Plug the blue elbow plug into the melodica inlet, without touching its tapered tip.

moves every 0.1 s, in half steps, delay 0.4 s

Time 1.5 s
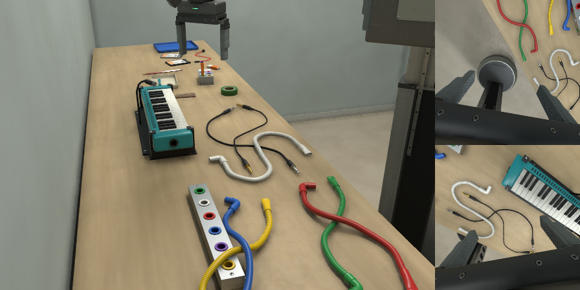C526 R490568516500600500415500553110e503475573 L581542448500600500415500553110e643460438

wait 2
R499500504
R497498507498502499500
R495496513496506499500
R495496517496508499500
R494498521494508498500e504508534
R493498523493510497500e506510541
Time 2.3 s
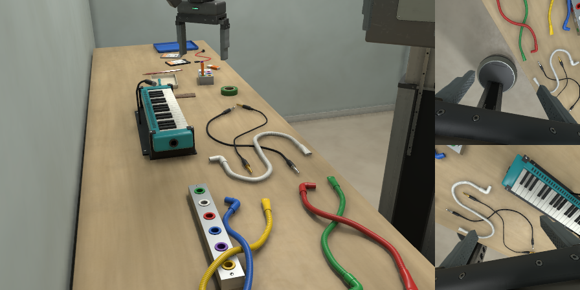C526 R490568516500600500415500553110e503475573 L581542448500600500415500553110e643460438

R494500526491510496500e505516547
R497502529490512494500e504524549
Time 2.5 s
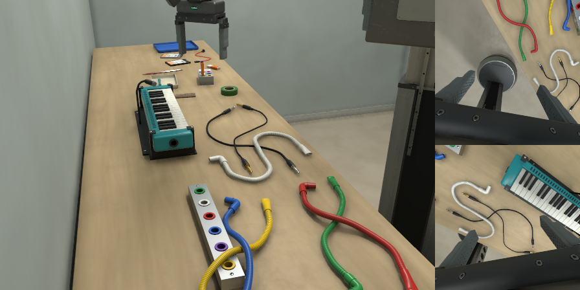C526 R489567518500600499416501555110e503476575 L581542448500600500415500553110e643460438

R499506530490512492500e504532555
R501510526488512491500e504540555
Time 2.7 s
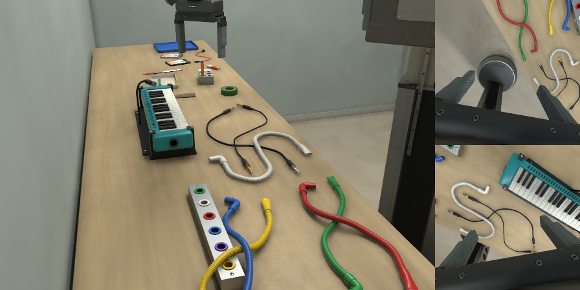C526 R489567520501600497418503557110e503477578 L581542448500600500415500553110e643460438

R505516521487512490500e504546555
R511520515485512488500e502554555
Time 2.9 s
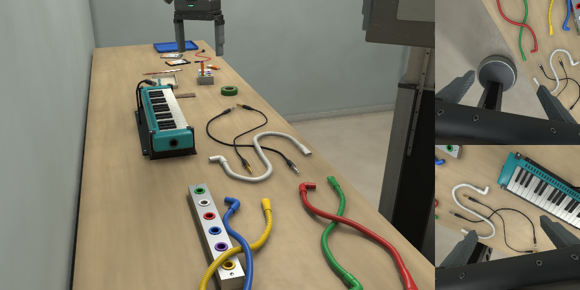C526 R488567522502600494420506560110e504479583 L581542448500600500415500553110e643460438

R516522508484510487500e502562550
R520526499482506485500e500568543
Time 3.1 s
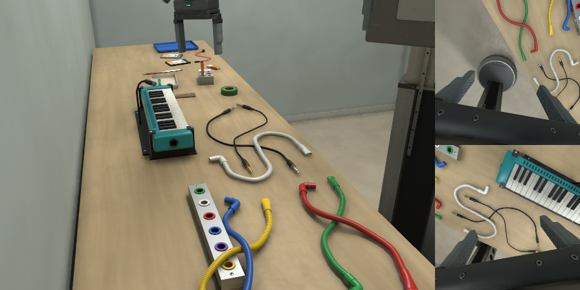C526 R488568525505599490423510563110e504482589 L581542448500600500415500553110e643460438

R527530487481504484500e498572532
R534530474481502482500e494580521
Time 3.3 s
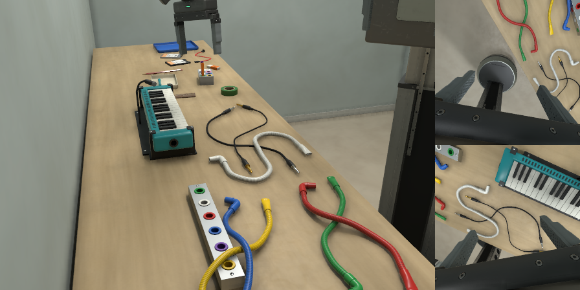C526 R488569528508599485426516566110e504486594 L581542448500600500415500553110e643460438

R541530462479498481500e492588510
R545528451479494481500e488590497
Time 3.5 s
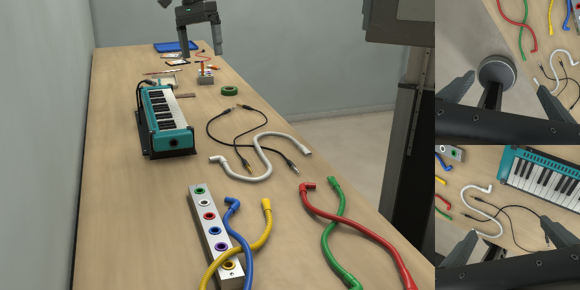C526 R490572529513596477430525567110e504496602 L581542448500600500415500553110e643460438

R547522439479490481500e483584483
R554518429481486482500e483584467
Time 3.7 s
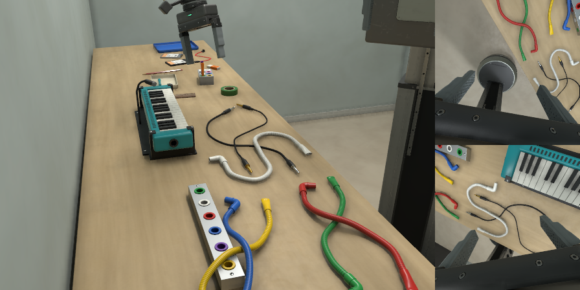C526 R492574528517594472432532566110e504500603 L581542448500600500415500553110e643460438

R557514421482484485500e479578455
R556508417485482488500e478566442
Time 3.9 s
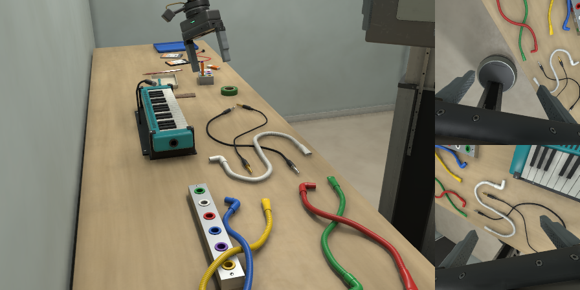C526 R497578523525590464435543563110e503513605 L581542448500600500415500553110e643460438

R552506415488482491500e477552433
R547508419493484495500e477540427
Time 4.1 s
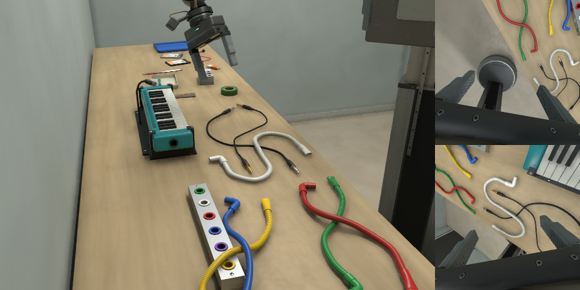C526 R501580518531587460436550558110e502517603 L581542448500600500415500553110e643460438

R535512426497488501500e478526425
R524516432502490507500e480510425
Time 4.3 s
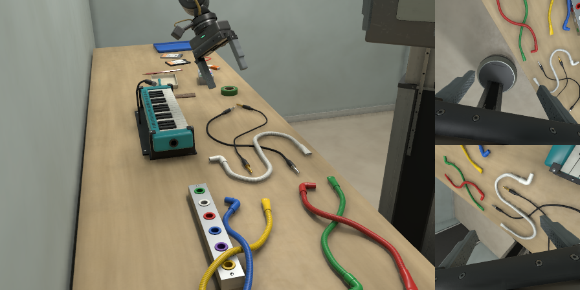C526 R506582511538582457436557552110e500526599 L581542448500600500415500553110e643460438

R513520439506494511500e482498426
R504520446511498517500e483492423
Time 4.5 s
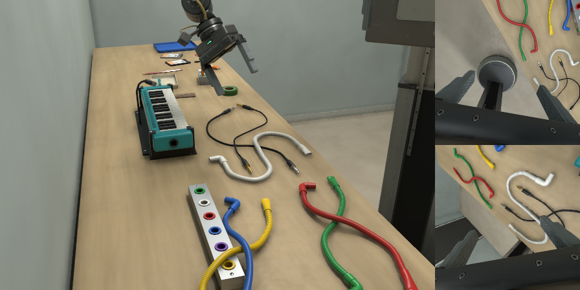C526 R512582502544579456435561545110e498531592 L581542448500600500415500553110e643460438

R496520451512500520500e485480428
R490516455512500524500e488472431
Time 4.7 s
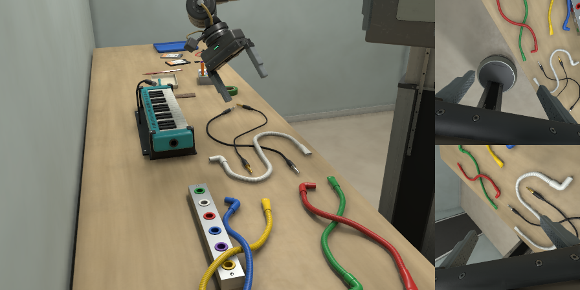C526 R516583495546578458433561541110e496535584 L581542448500600500415500553110e643460439

R481510460511500526500e490466432
R477504465511500528500e494460440
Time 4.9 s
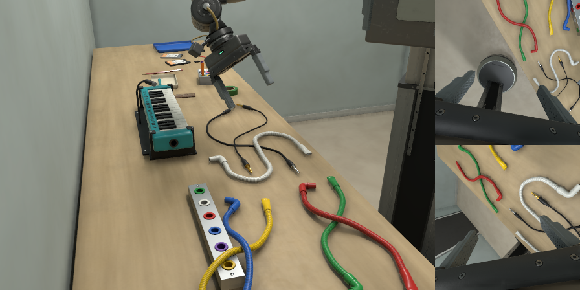C526 R518585488544581460429558540110e494535576 L581542448500600500415500553110e643460439

R470500471511502528500e496456445
R469496475509502527500e499456452
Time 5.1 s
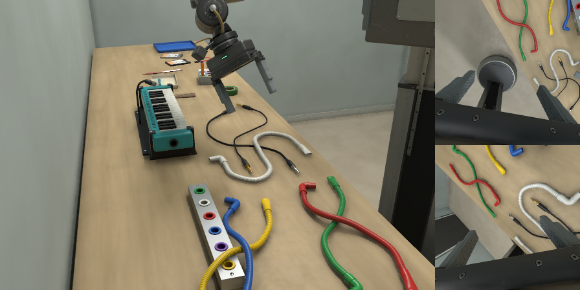C526 R518588483539585464426552542110e492533569 L581542448500600500415500553110e643460439

R466490478509502527500e501454453
R464488482507502526500e503458460
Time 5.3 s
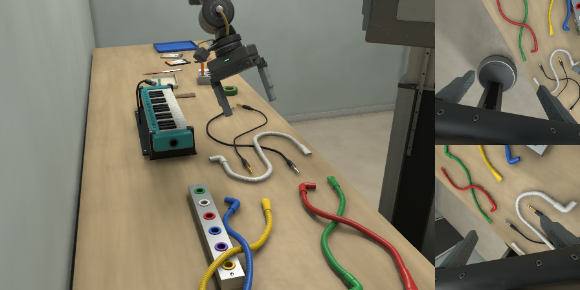C526 R516589479531589468421543544110e491530562 L581542448500600500415500553110e643460439

R463486485505502526500e504458467
R466484489506502524500e505456472
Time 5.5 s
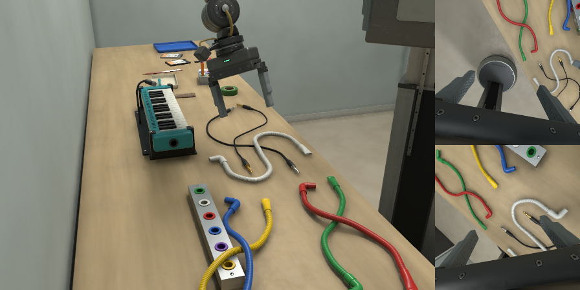C526 R512589475520594471417531546110e491523554 L581542448500600500415500553110e643460439

R467482491505504521500e505460476
R471482493503504519500e505468483
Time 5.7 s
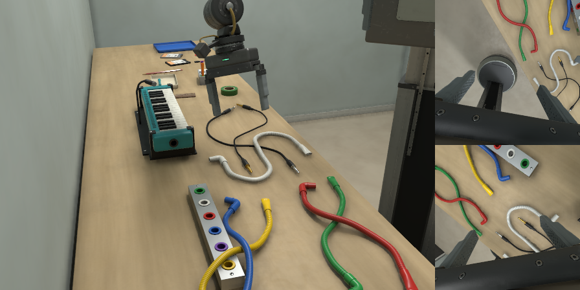C526 R510588473513595473415525547110e491521551 L581542448500600500415500553110e643460438

R474484494502502516500e504476484
R480488496502502511500e504478489
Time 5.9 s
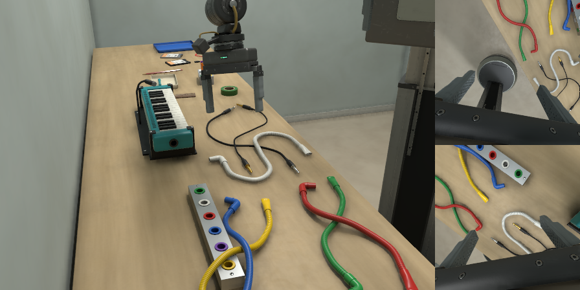C526 R505587471502597475414514548110e492514547 L581542448500600500415500553110e643460439

R486492499501502509500
R494496500
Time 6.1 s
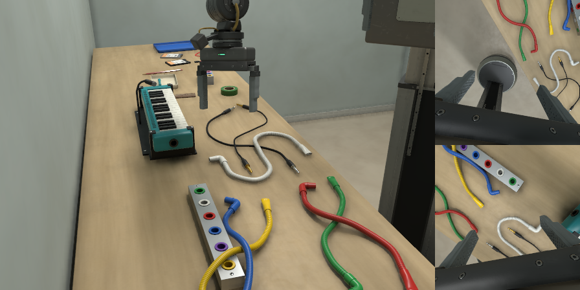C526 R502585471495597476414508550110e492511545 L581542448500600500415500553110e643460439

hold
hold
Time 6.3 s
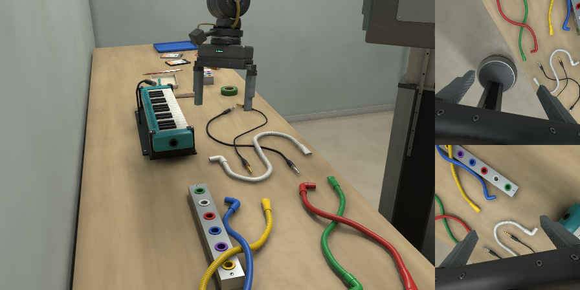C526 R500584470491597477414504550110e493510544 L581542448500600500415500553110e643460439

hold
R503516486503500499460e502496484
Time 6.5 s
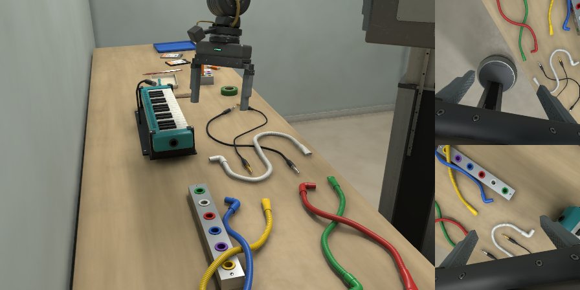C526 R498583470488597477414501551110e493508543 L581542448500600500415500553110e643461439

R505532472503500499460e507498460
R507552454504500500460e510510442
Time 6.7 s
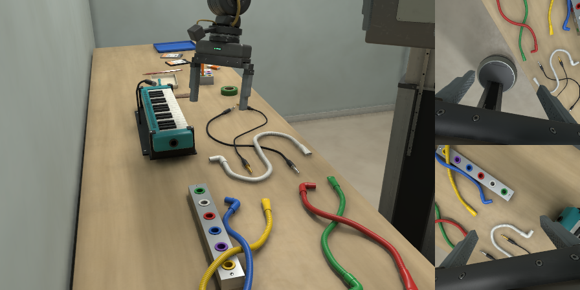C526 R498583470487597477414500551110e493508543 L581542448500600500415500553110e643460439

R510566442504500500460e514524432
R511574433505500498460 L501500498
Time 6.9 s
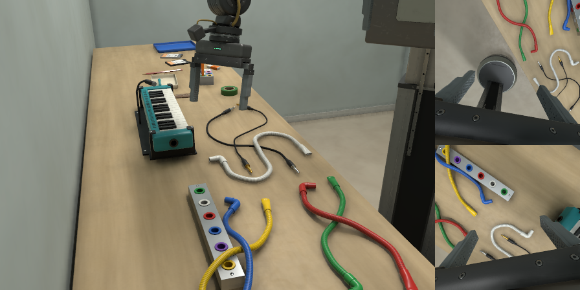C526 R498583470487597477414500551110e493508543 L581542448500600500415500553110e643460439

R511576433503500497460
R512576432503502499461
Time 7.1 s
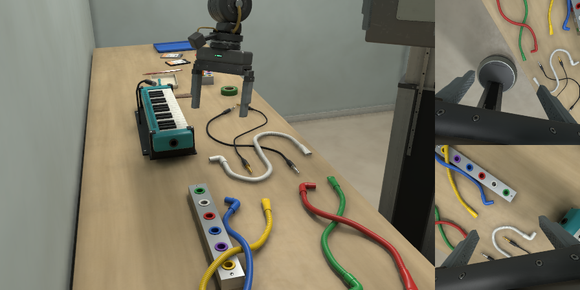C526 R498587466487597479414500551099e494507539 L581542448500600500415500553110e643460438

R513576434504502500500
R512572436
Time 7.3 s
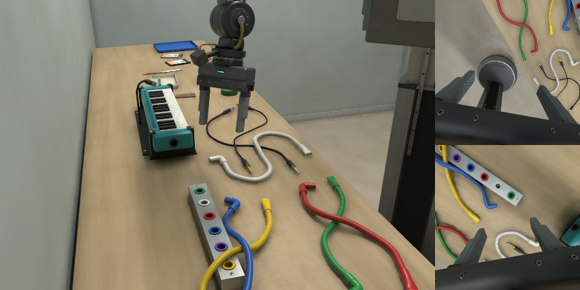C526 R500596458488598481414499551063e496512528 L581542448500600500415500553110e643461439

R513566440503500499500
R509552456503500499500
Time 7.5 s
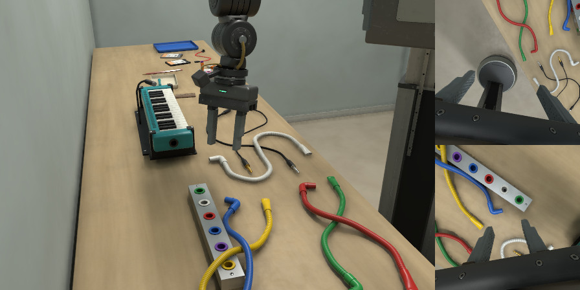C526 R501602453489598482414500551041e498514524 L581542448500600500415500553110e643460439

R506536468
R502518484500500500500
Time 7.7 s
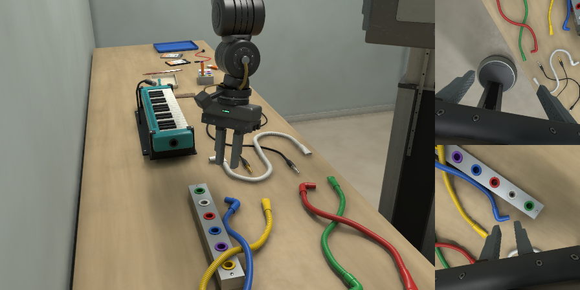C526 R502609446489598484414499552024e501519516 L581542448500600500415500553110e643460439

hold
hold
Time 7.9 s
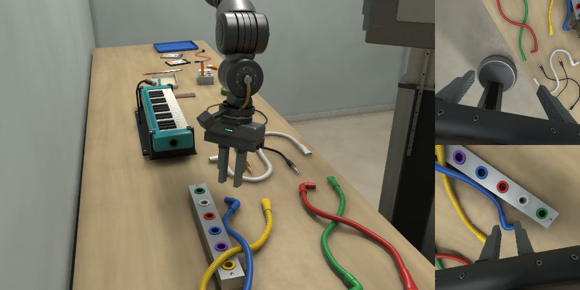C526 R504617440490598486414499552024e507525506 L581542448500600500415500553110e643460439

hold
R500512500498500499500
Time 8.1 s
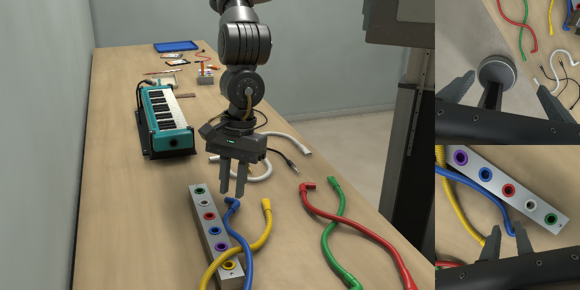C526 R504619438490598486414499552024e509527504 L581542448500600500415500553110e643460439

R500528500499500497500
R500536500499498497500
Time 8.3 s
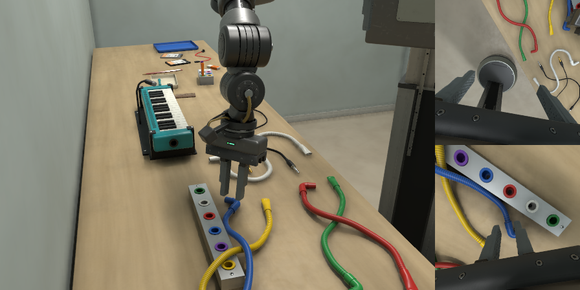C526 R504620438490598486414499552024e509527503 L581542448500600500415500553110e643460439

R502534501
R502528501
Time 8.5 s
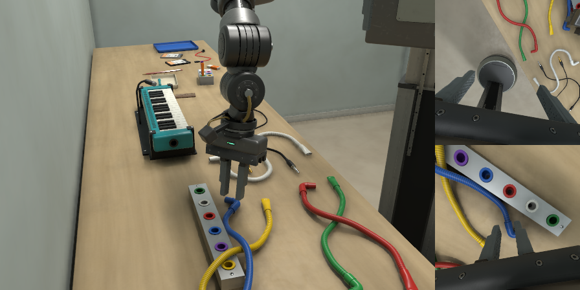C526 R504620438490598486414499552024e509527503 L581542448500600500415500553110e643460439

R502522501
R500512500
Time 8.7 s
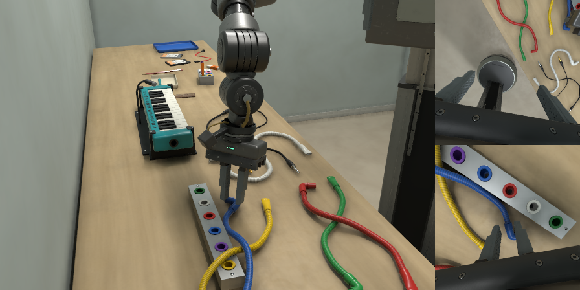C526 R504623438491599485414500552024e509529504 L581542448500600500415500553110e643460439

hold
hold
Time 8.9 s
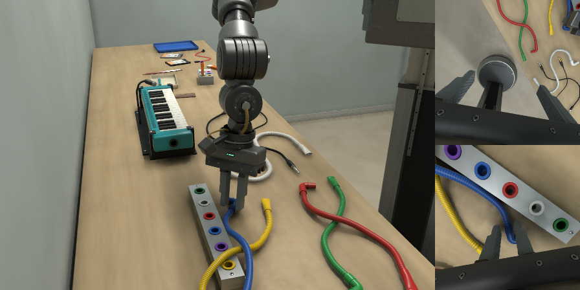C526 R504626438492598485414500551024e510531503 L581542448500600500415500553110e643460439

hold
R500498500500500500476
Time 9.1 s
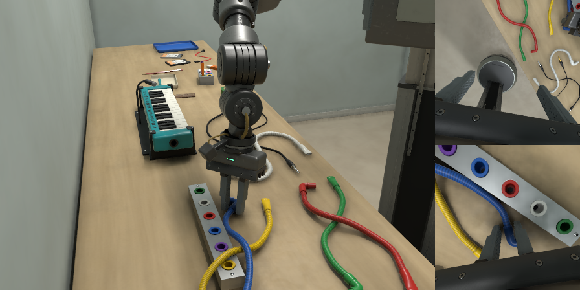C526 R504628438491598485414500551024e510533503 L581542448500600500415500553110e643460439

hold
hold
R500500500
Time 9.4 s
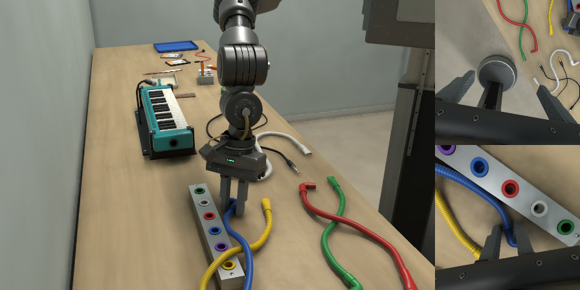C526 R504629438491598485414500551024e510534503 L581542448500600500415500553110e643460439

R502488501
R505468504
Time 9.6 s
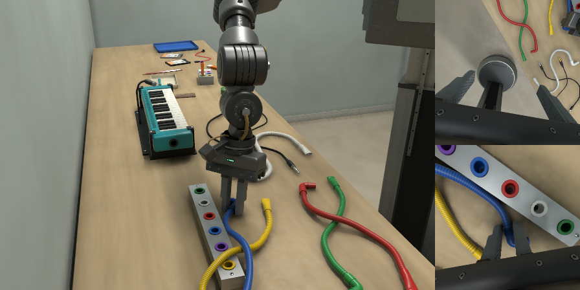C526 R504629438491598485414500551015e510533503 L581542448500600500415500553110e643460439

R506446507500502500500
R507430509
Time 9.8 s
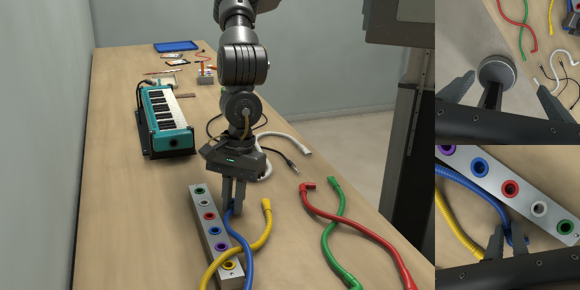C526 R504629438491598485414500551014e510533503 L581542448500600500415500553110e643460439

R504422512500504500500
R496420520500508500500e482448525
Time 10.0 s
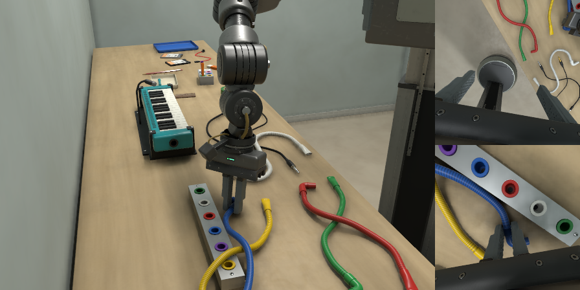C526 R504627438491598485414500551014e510533503 L581542448500600500415500553110e643460439

R481430538499514502500e474450539
R459446555499522504500
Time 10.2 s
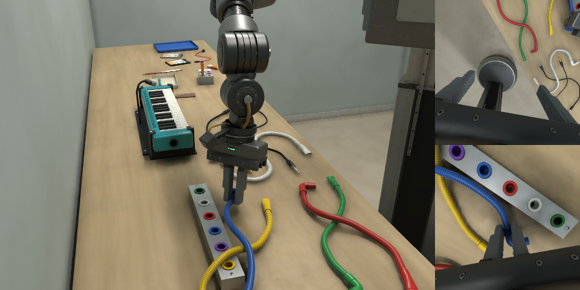C526 R505621439491598485414500552014e509530505 L581542448500600500415500553110e643460439

R443468570496528505500
R431484578496532505500
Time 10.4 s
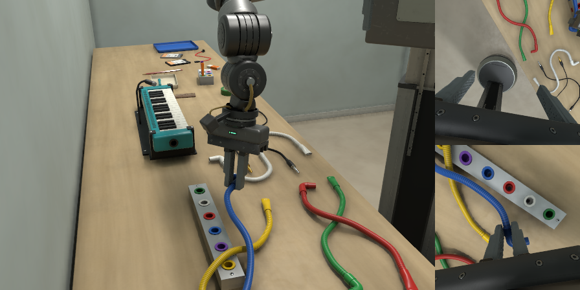C526 R505613440491598484415500553014e507526507 L581542448500600500415500553110e643460439

R431498578498534506500
R433508573497534507500
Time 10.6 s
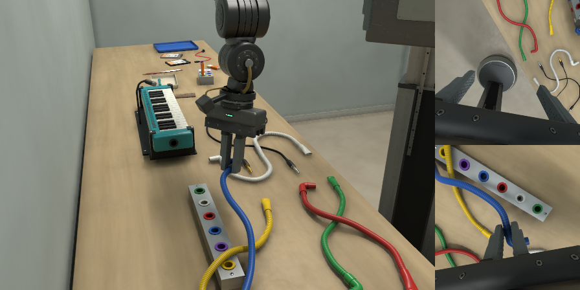C526 R502606444489598485418500558014e504520510 L581542448500600500415500553110e643460438

R438518566497536507500e481510553
R440526560497536507500e486512546
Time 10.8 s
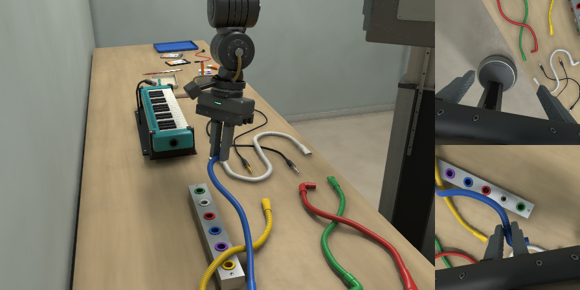C526 R496603451486598484425499566014e501518517 L581542448500600500415500553110e643460438

R443532557497536507500e488514541
R445536554496536509500
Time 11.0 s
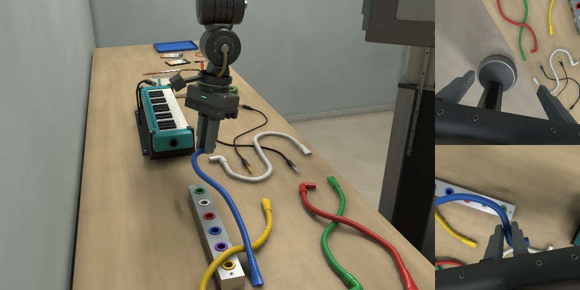C526 R487604461481597486435499576014e496519528 L581542448500600500415500553110e643460438

R449538549494536509500
R453538548495534507500
